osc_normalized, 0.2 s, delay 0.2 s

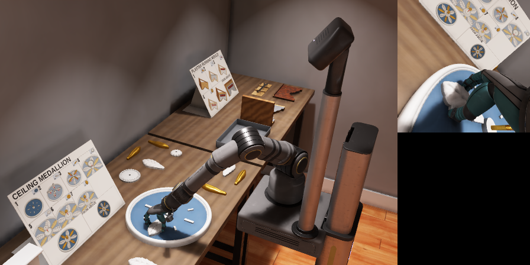R 465 270 26, 0 0 -100, 100 0 0, 48, tips 12 7 104, 18 68 105, 3 68 105. Base. Camera -225 1363 1146, 38 -79 -48, -89 -45 4

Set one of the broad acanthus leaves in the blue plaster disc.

[0.002, 0.001, 0.105, -0.002, -0.001, 0.013, -0.35, 0.000, -0.019, 0.000, 0.001, 0.011, 0.001, -0.001, 0.020, 0.001, 0.000, 0.000, 0.000]
